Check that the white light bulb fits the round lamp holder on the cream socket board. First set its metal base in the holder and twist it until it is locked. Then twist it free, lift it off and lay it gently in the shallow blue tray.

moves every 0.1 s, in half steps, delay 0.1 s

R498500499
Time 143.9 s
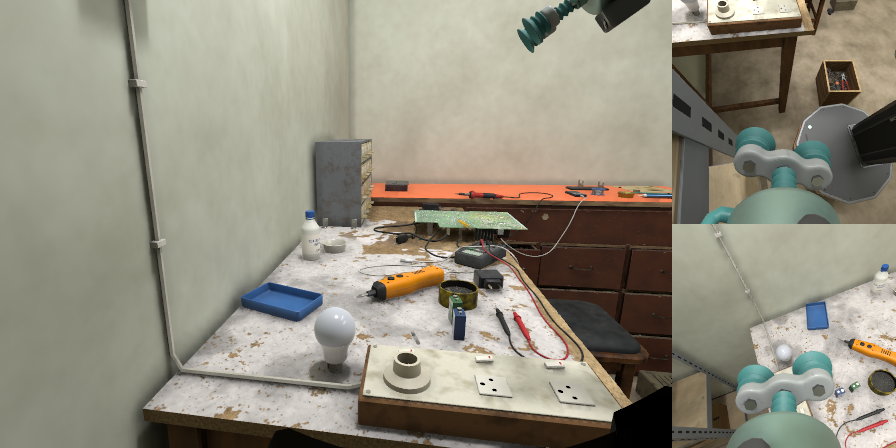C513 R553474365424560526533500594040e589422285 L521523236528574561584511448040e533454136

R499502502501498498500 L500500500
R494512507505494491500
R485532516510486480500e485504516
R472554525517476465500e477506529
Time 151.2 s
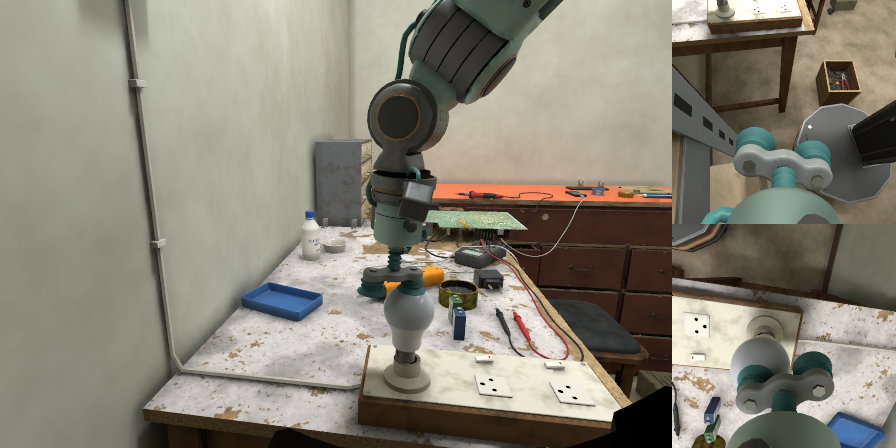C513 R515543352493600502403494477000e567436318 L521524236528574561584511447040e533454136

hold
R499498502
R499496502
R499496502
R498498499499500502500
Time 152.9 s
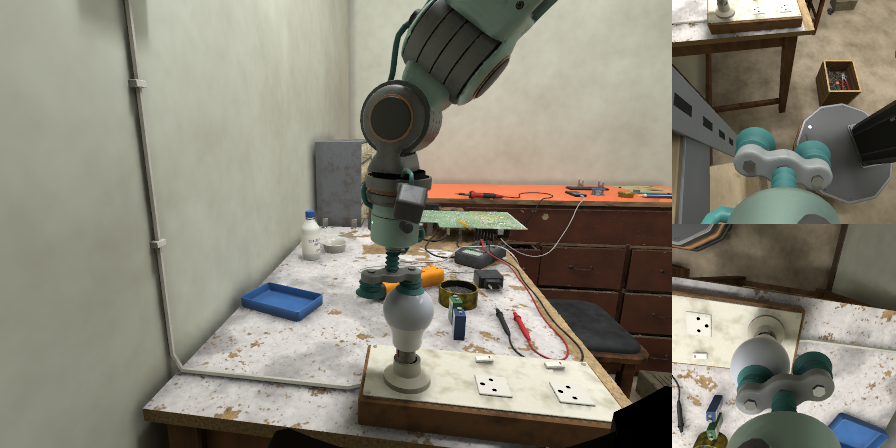C513 R514543352496600502403497477000e566437318 L521524236528574561584511447040e533454136

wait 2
R499498502
R500496500
R500496500
hold
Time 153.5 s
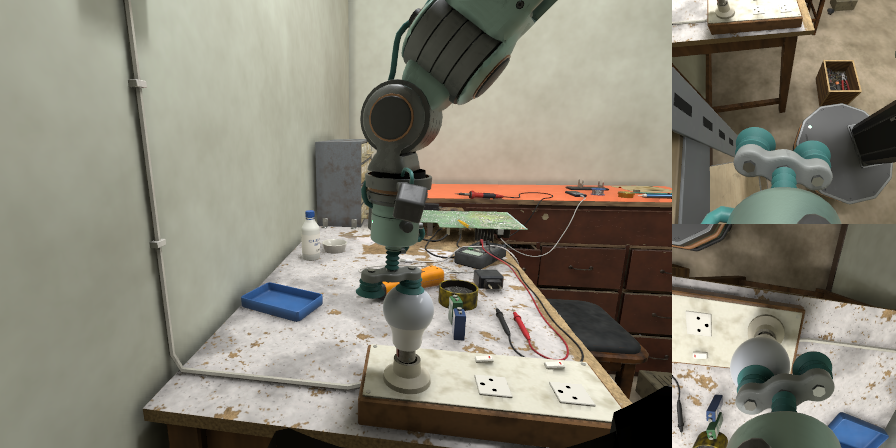C513 R514543352496600503403497477000e566437318 L521523236528574561584511447040e533454136

hold
R498502499
hold
R500504500
R500506500
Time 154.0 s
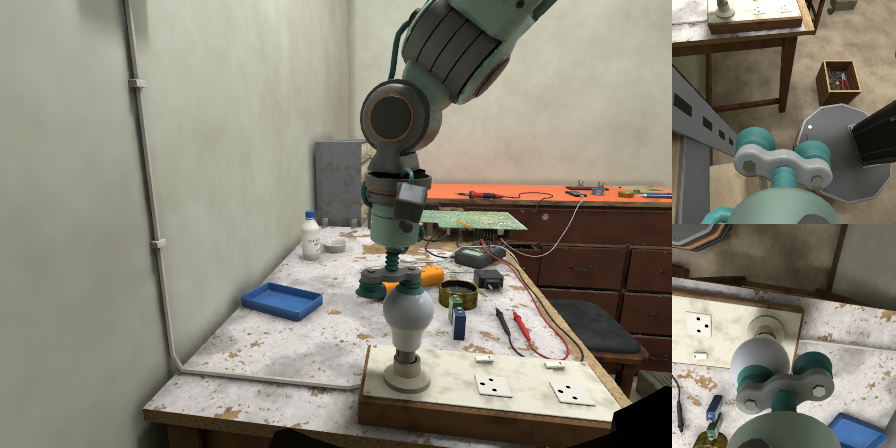C513 R514543352496600503403497477000e566437318 L521523236528574561584511447040e533454136

R500508500
R500500500
hold
R499500502
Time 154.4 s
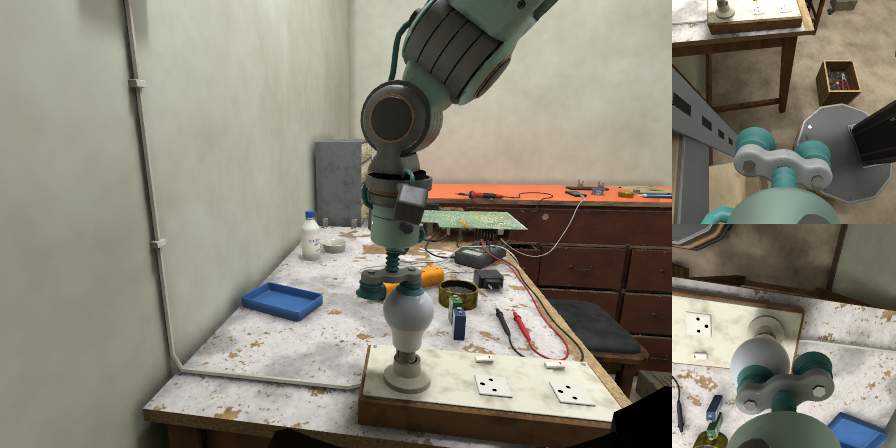C513 R514543351496600503403497477000e565437317 L521523236528574561584511448040e533454136

hold
hold
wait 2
R500502500
hold
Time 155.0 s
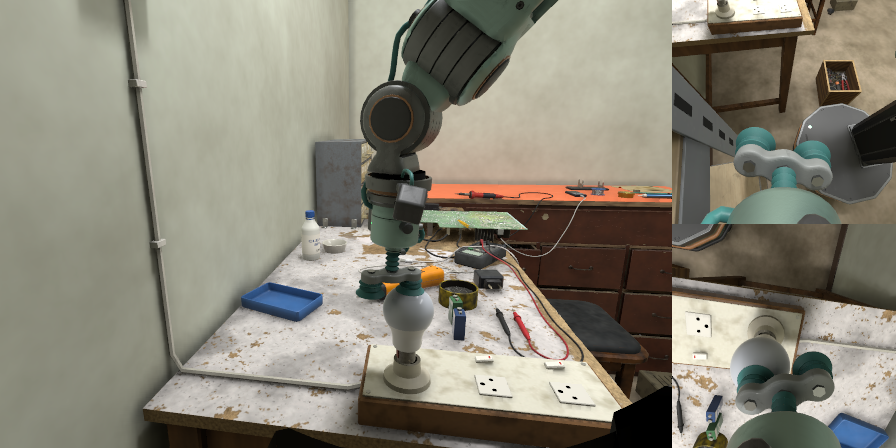C513 R514544352496600503403497477000e566437318 L521523236528574561584511447040e533454136

R500504500
R500504500
R500506500
hold
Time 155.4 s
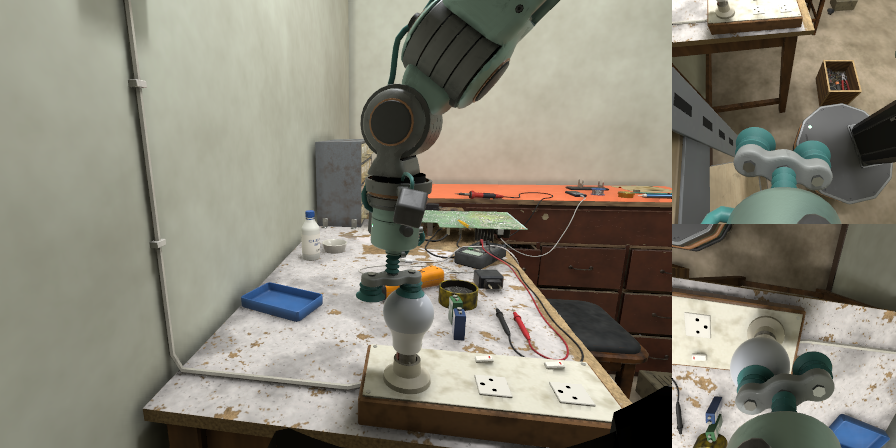C513 R514544351496600503403497477000e565437318 L521523236528574561584511447040e533454136

R499504502
R499504502
R500506500
R500504500
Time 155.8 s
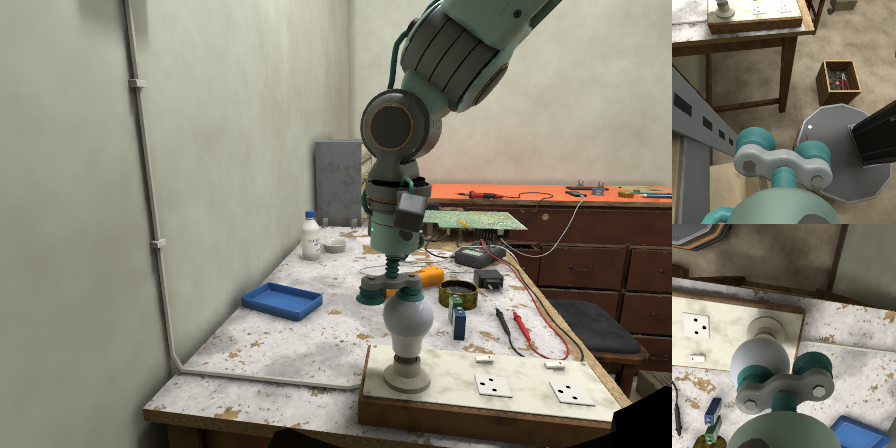C513 R514545352496600503403497477000e565438318 L521523236528574561584511447040e533454136

R500504500
R500504500
R500504500
R500506500
hold
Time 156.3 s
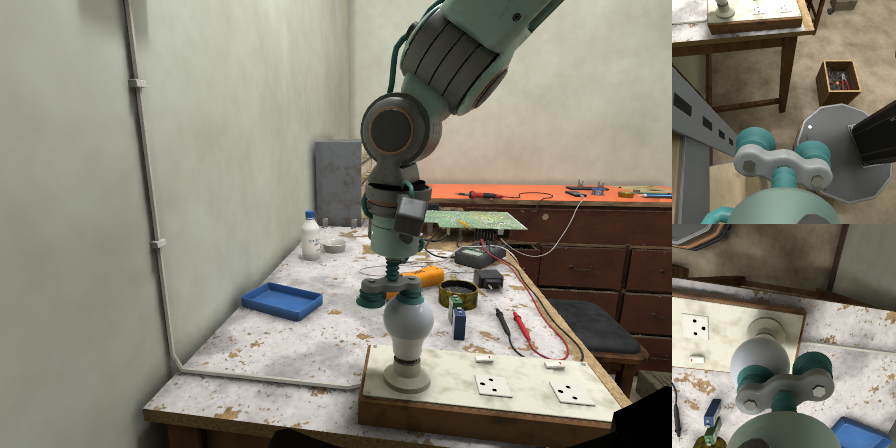C513 R514546352496600503403497477000e564438318 L521523236528574561584511448040e533454136

R498504501
R499504502
R502504501
R501504498
R498504499
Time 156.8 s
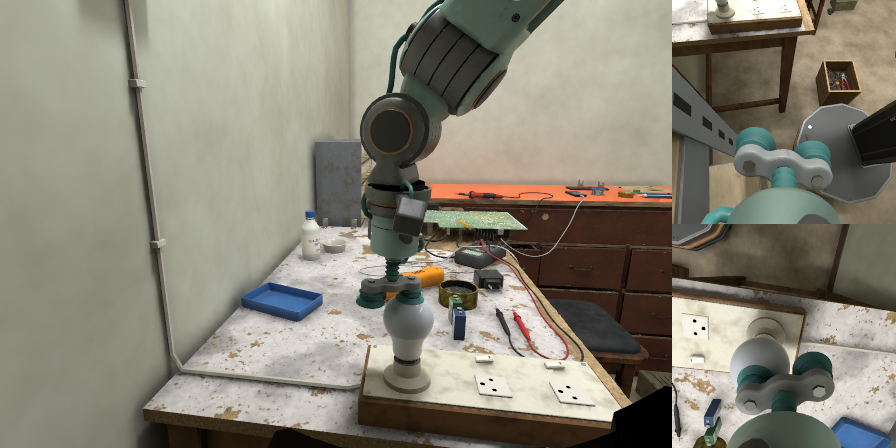C513 R514546352496600503403497477000e564438318 L521523236528574561584511448040e533454136

hold
R497504503
R499504504
hold
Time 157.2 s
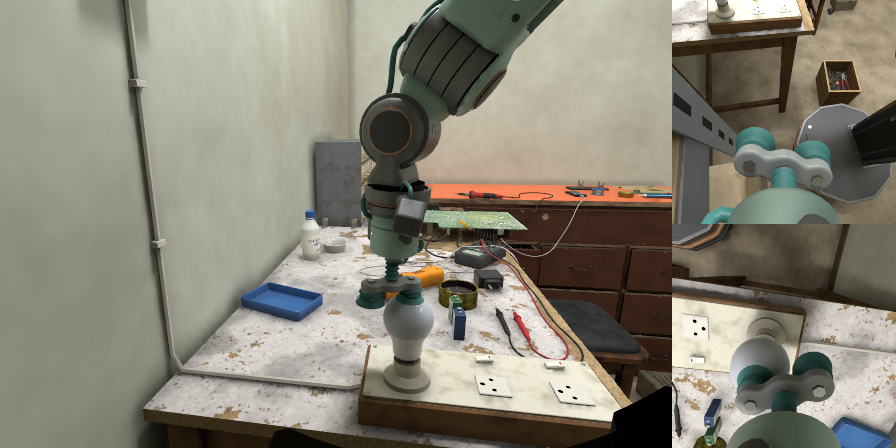C513 R514546352497600503403497477000e564438318 L521523236528574561584511447040e533454136

R501506502
R503504503
hold
R502506501
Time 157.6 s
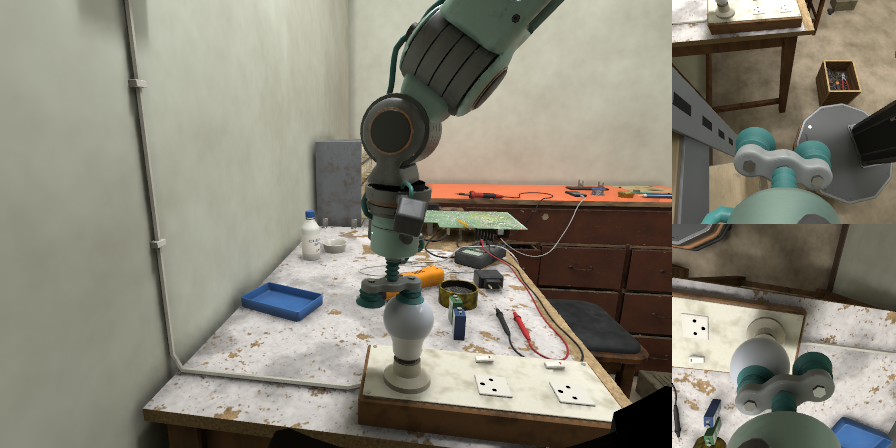C513 R515546352496600503403497477000e564438319 L521523236528574561584511448040e533454136

R502504499
R503504497
R501504498
R497504497
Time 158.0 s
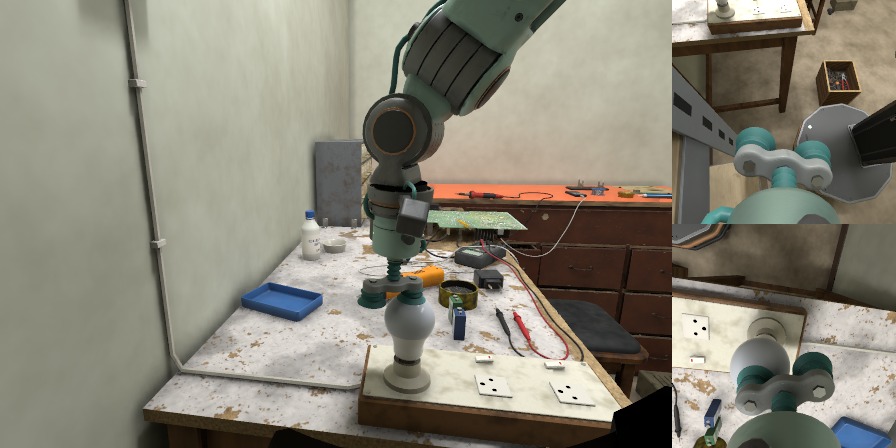C513 R515546351496600503403497477000e564438318 L521523236528574561584511448040e533454136

hold
R496504499
R500504500
R500506500
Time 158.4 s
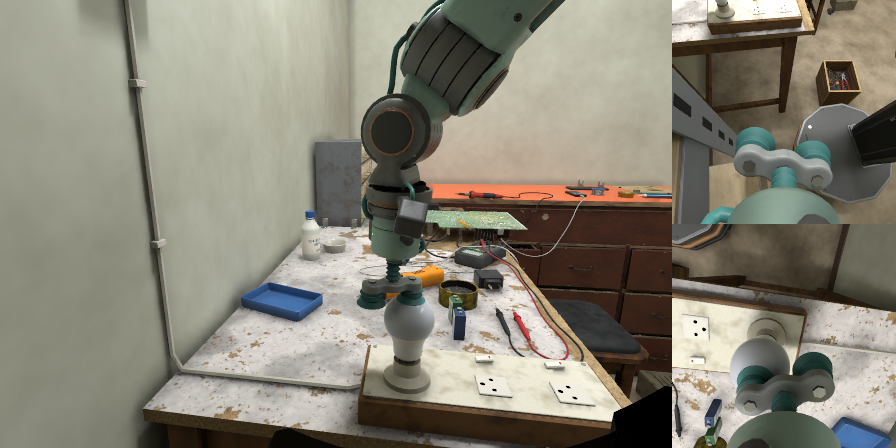C513 R515546351496600503403497477000e564438318 L521523236528574561584511447040e533454136

hold
R500506500496498505500
R500504500
R498504501
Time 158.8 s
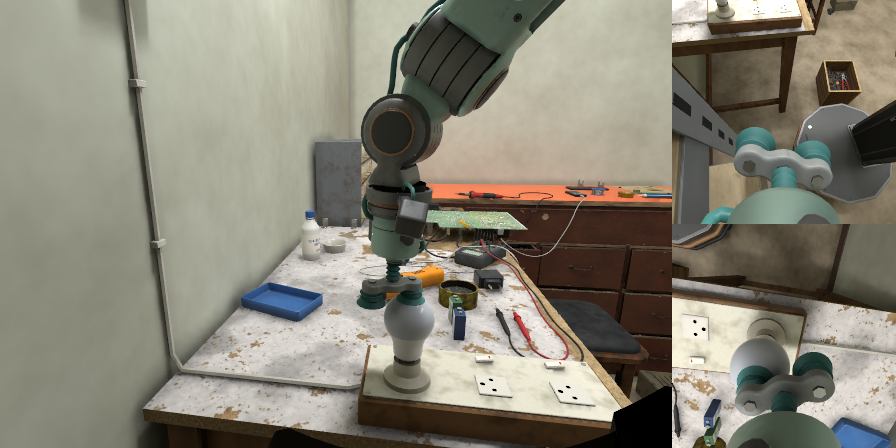C513 R515546351496600503403497476000e564438318 L521523236528574561584511448040e533454136

R496504501
hold
R496504501
R495506503
